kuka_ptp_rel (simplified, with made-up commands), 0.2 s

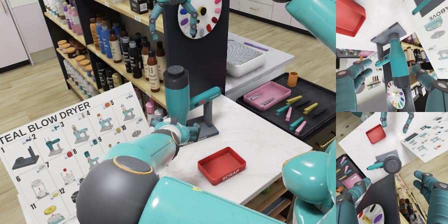R joints 122 56 -93 46 -68 106 163, 570 -316 410, 1 0 -100, 84 54 1, 95, tips 0 -56 146, 12 56 147, -12 56 147. L joints 113 35 -111 97 -40 -6 45, 497 -158 200, 27 -83 -49, 96 19 21, 88, tips 0 53 146, 12 -52 147, -12 -52 147. Torso joints 478. Base. Camera 197 410 735, 40 -69 -60, -89 -45 -8

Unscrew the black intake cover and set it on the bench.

R: PTP_REL {A1 0.15, A2 0.06, A3 0.01, A4 0.04, A5 -0.01, A6 0.05, A7 0.03}
R: GRIP(95.3)
L: PTP_REL {A1 -2.70, A2 -8.23, A3 -2.17, A4 -3.00, A5 10.40, A6 -12.84, A7 -0.45}
L: GRIP(88.0)
